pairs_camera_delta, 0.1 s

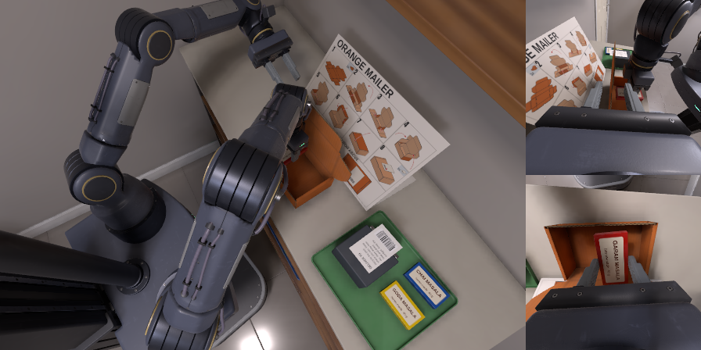R 73 -73 849, 7 41 91, -58 -72 37, 54. L 68 -256 781, 51 86 -3, -85 50 -20, 40. Base. Camera 865, -6 -40 -91

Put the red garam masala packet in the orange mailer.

R: position x=-1 y=+1 z=+41 rotation rx=+0.4 ry=+1.0 rz=+3.1 grip=-2 | L: position x=+0 y=+0 z=+0 rotation rx=+0.0 ry=-0.1 rz=+0.0 | base forward=+0 left=+0 turn_left=+0.0
